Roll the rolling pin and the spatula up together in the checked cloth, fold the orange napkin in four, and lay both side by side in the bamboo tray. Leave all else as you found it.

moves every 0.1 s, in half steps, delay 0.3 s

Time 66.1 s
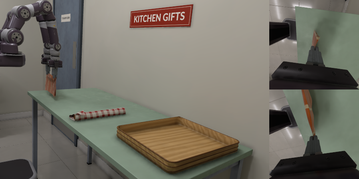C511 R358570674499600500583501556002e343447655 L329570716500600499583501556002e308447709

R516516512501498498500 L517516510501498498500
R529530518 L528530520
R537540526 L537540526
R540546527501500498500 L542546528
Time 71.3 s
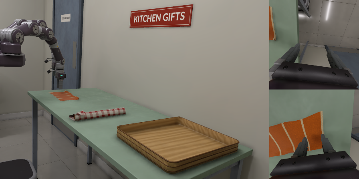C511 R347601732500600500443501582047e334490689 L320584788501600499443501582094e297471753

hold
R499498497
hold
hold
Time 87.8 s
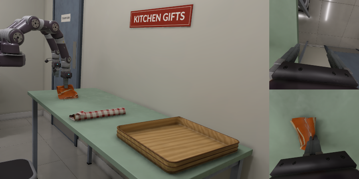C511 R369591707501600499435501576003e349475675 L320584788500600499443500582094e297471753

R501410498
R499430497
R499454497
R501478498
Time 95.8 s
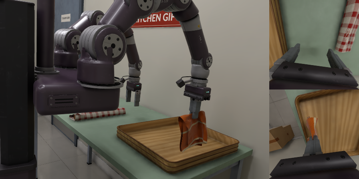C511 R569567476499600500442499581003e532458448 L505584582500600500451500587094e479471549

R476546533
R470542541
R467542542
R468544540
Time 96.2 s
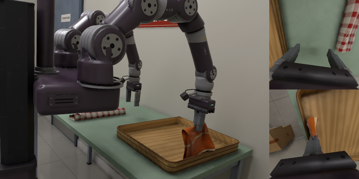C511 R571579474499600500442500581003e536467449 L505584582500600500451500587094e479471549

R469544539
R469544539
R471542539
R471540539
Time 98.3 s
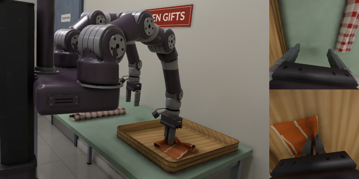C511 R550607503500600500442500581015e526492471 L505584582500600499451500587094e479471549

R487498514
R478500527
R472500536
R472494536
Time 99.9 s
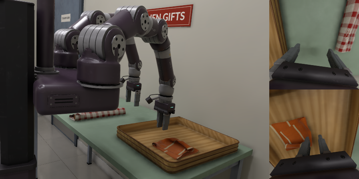C511 R542594515500600500442500581030e519484475 L505584582500600499451500587094e479471549

R524506452500494500500 L547504440490496493500
R533508434500492500485 L566508420486494491460
R536508426500490500500 L573508408485494491500
R534510426500490500493 L574508406485494491477
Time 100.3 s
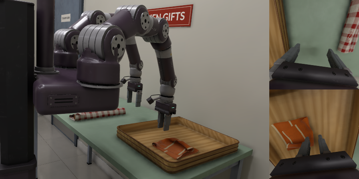C511 R544594512500600500441500580028e521483474 L508584578501600498450503587094e480471548

R533512434501490498500 L573508408485494489500
R527518442498492499495 L573508408485494489479
R519524458 L572510410485494489500
R513532471 L570514411484494488491
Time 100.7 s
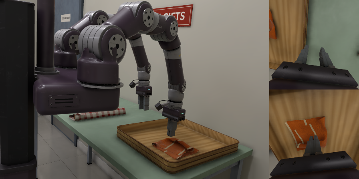C511 R552596497499600501435499576002e527481467 L523587560507599488447514583031e488473541

R508532482 L564520410484496488500
R502526490 L559526411485500489500
R500518496501500498500 L558528412485500489500
R498510499 L555530415487500490500
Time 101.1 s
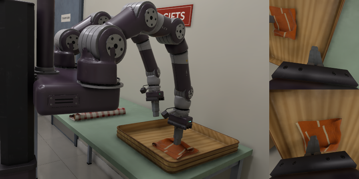C511 R557602488499600500433500574000e533485463 L540589541516596478444527579000e496477532

L548532421489500490500
R498500499 L541536431490500493500
R498500499 L531538453494500495500
R498502499 L519538469
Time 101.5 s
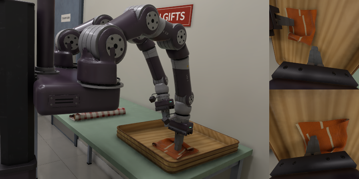C511 R558607487500600500433500574000e534488462 L553596523522592469446538575000e503486524

R498506499 L509530485
R498508499 L503522495
R498506499 L499516497
R498504499 L498510499
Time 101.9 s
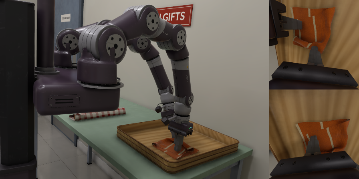C511 R558608487500600500433500574000e534489463 L560604512525590464448543573000e507496519

hold
hold
hold
hold
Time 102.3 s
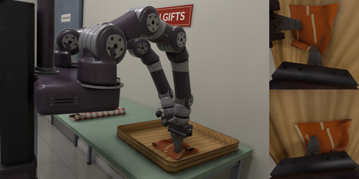C511 R558609486500600500433500574000e534491463 L561608511525590464448544573000e507501518

hold
R497500501 L498500499
L497500501
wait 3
L499492502
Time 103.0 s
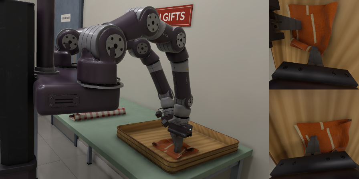C511 R558609487500600500433500574000e534491463 L561609511525590464448544573000e507501518

L499488506
L500488515
L501494522
L502502519
L501508512
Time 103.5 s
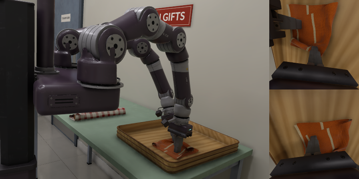C511 R558609487500600500433500574000e534491463 L561608512525590464448544573000e507500519

L500508504
L497508501
L498506499
hold
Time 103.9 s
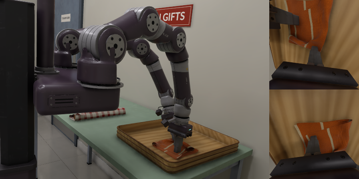C511 R558609487500600500433500574000e534491463 L561608516525590464448544573000e506502521

L498504499
hold
hold
R498500495500504500500
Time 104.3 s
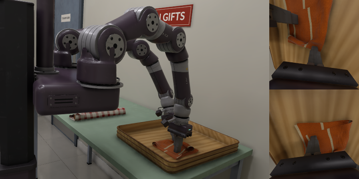C511 R557609487500600500433500574000e534491463 L561609516525590464448544573000e506503521

R496500489500506500500
R495500482500510500500
R493500477500514500500
R492500474500514500500
R493500472500514500500
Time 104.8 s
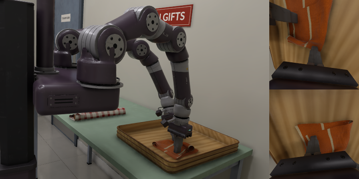C511 R557609485500600500435500576000e534491462 L561609516525590464448544573000e506503521

R495500473500516500500
R494500475500516500500
R494500480499512502500
R497502483497508501500
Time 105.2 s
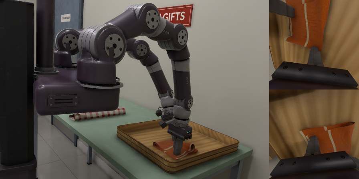C511 R556609480500600501444500583000e535489460 L561609516525590464448544573000e506503521

R498502490
hold
R497502497500500500500
hold
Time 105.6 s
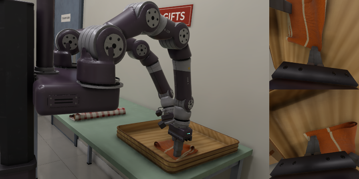C511 R556609476500600500451500587000e535488458 L561609516525590464448544573000e506503521

hold
R494500495
R491500491
R491490491 L498500499
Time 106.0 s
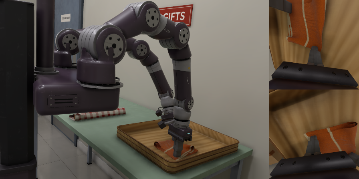C511 R555609476500600500451500587000e535487458 L561609516525590464448544573000e506503521

R492476490 L497494501
R496454489 L494476504502500501500
R503432488500500500527 L487454509504500502510
R508418482 L471434524508500506508
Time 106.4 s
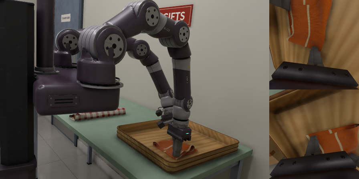C511 R554608475500600500451500587000e535486458 L561609516525590464448544573000e506503521

R515414472500500500540 L457424542515500509531
R525424454500496500524 L443424557518500513500
R536440437500494500526 L430430565517500515523
R542454424497494501500 L417452570516500514500
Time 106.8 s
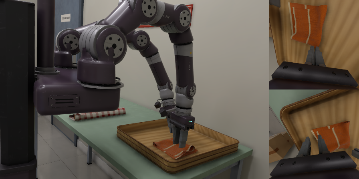C511 R555593471500600500451500587039e533474454 L557598520523592468447539575011e505492522

R542462418497492501514 L405476573515500511507
R544464415498492499500 L395490575511498510500
R543466416498492499514 L391496578509498509508
R534472432498492499500 L389500579509498509500
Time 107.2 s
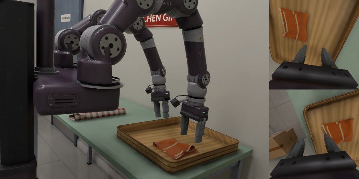C511 R564581457500600500447500585079e535462443 L541586534515597480443525579057e498474526

R524478452 L390500577509498509507
R514488474498498499500 L391500578510500507500
L389500579512500508507
L389500579511498510500
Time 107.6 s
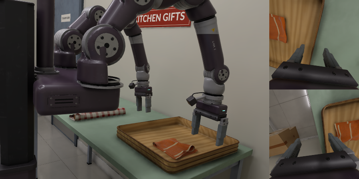C511 R572574442500600501442500582094e537458430 L518585551510599487441517579072e488468536

L390500577509498509508
L390500575509498509500
L390500575509498509507
L398504574508498506500
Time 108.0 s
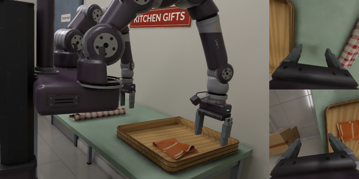C511 R573574440500600500442500581094e538457428 L495585568505600494440508579087e475465545

L405510571506498505500
L413516568
L422522563
L434530551
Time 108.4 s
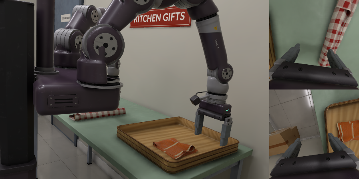C511 R573574440500600500442500581094e538457428 L472586584502600499439502579094e461465554

L448534540
L471532524
L488526508
L496514498
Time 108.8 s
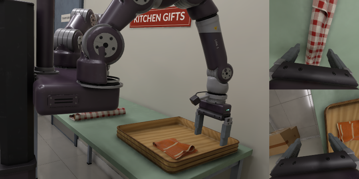C511 R573573440500600500442500581094e538457428 L457592596501600499438501579094e450472562

hold
hold
hold
hold
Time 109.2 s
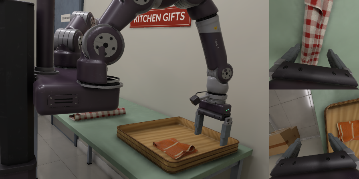C511 R573574440500600500442500581094e538457428 L455596598500600500438501579094e448478565

hold
L501498498
R500500496
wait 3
L501506494502502501500
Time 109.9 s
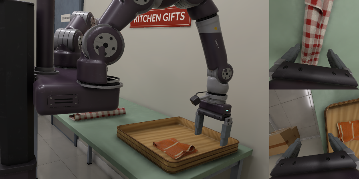C511 R573574440500600500442500581094e538457428 L455596598500600500438500579094e448478565

L501516489
L501528489
L501536494
L500540496
L499540497
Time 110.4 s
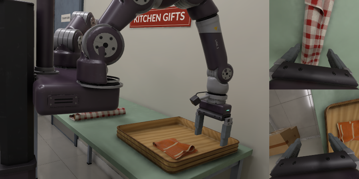C511 R573574440500600500442500581094e538457428 L455598597500600500439500579094e449479565

L498532499
L499522497
L499510497
L499502497500500500460
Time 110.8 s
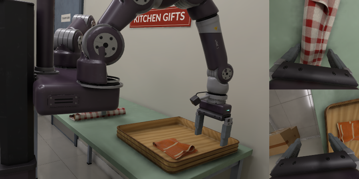C511 R573574440500600500442500581094e538457428 L455607597500600500439500579094e449487567

L499498497500500500460
L501498498500500500460
L499500497500500500490
L499506497500500500490
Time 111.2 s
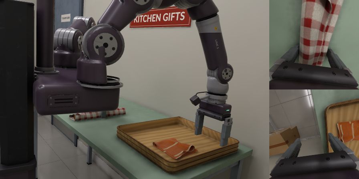C511 R573574440500600500442500581094e538457428 L455611597500600500439500579082e449490567

L499502497500500500490
L499498497500502500490
L499496497500502500490
L499496497500500500490
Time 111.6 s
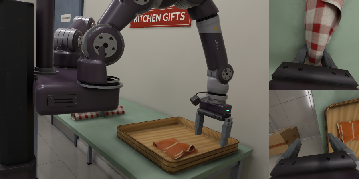C511 R573574440500600500442500581094e538457428 L455611597500600500439500579045e449491567

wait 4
L498494499
L498492499
L501490498
L501488498
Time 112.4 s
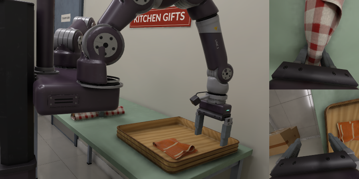C511 R573574440500600500442500581094e538457428 L455611597500600500439500579044e449491567

L499488497
L499486497
L499484497
L499480497
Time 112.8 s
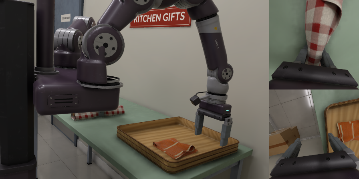C511 R573574440500600500442500581094e538457428 L455610597500600500439500579044e449490567

L499476497
L499470497
L499470497
L499474497
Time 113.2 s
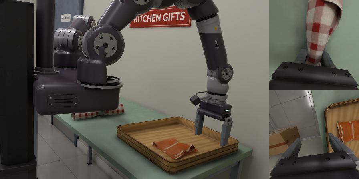C511 R573574440500600500442500581094e538457428 L455607597500600500439500579044e449487567

L500482496
hold
hold
hold
